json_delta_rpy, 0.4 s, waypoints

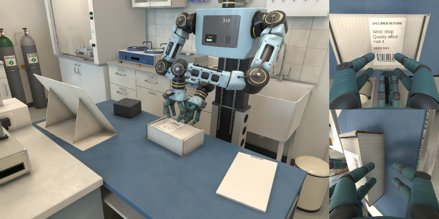R 334 -17 934, 70 -3 -71, -71 2 -70, 35, tips 19 -26 131, 19 25 131, -19 25 131, -19 -25 131. L 424 -8 992, 3 -2 -100, -4 -100 1, 37, tips 19 27 131, 19 -26 131, -19 -31 132, -19 30 132. Base. Camera 1162 582 1407, -69 -62 -38, -67 74 1

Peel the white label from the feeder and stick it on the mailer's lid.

{"right": {"position": {"x": -48.5, "y": -31.6, "z": 30.1}, "rotation": {"roll": 0.2, "pitch": 4.2, "yaw": 0.2}, "grip": 0.41, "thumb": {"thumb_x": 0.0, "thumb_y": -5.2, "thumb_z": 0.2}, "index": {"index_x": 0.0, "index_y": 5.8, "index_z": -0.2}, "middle": {"middle_x": 0.0, "middle_y": 6.2, "middle_z": -0.2}, "ring": {"ring_x": 0.0, "ring_y": -6.2, "ring_z": -0.2}}, "left": {"position": {"x": 5.5, "y": 84.9, "z": 56.9}, "rotation": {"roll": -6.7, "pitch": 2.4, "yaw": -0.1}, "grip": 0.41, "thumb": {"thumb_x": 0.0, "thumb_y": 3.7, "thumb_z": -0.2}, "index": {"index_x": 0.0, "index_y": -5.1, "index_z": 0.0}, "middle": {"middle_x": 0.0, "middle_y": -0.5, "middle_z": -1.1}, "ring": {"ring_x": 0.0, "ring_y": 1.6, "ring_z": -1.1}}, "base": {"forward": 0.3, "left": 0.0, "turn_left": 0.0}}
